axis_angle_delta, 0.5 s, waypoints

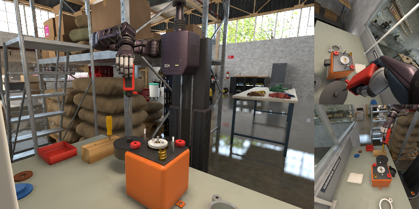R 449 15 403, 0 0 -100, 72 69 0, 37, tips 12 11 105, 18 61 106, 3 61 106, -10 61 102, -23 54 92. Base. Camera 909 504 409, -78 -60 -18, -61 79 0

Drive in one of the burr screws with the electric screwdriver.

position: -1.5 12.3 -0.6; rotation: 0.00 -0.01 -1.00 23.0; gripper: 2.1; thumb: 0.5 4.7 -2.0; index: -0.1 -2.6 -0.9; middle: 0.1 -1.5 -0.5; ring: 0.0 -0.7 -0.1; little: 0.0 0.0 0.0
base: 0.0 0.0 0.0
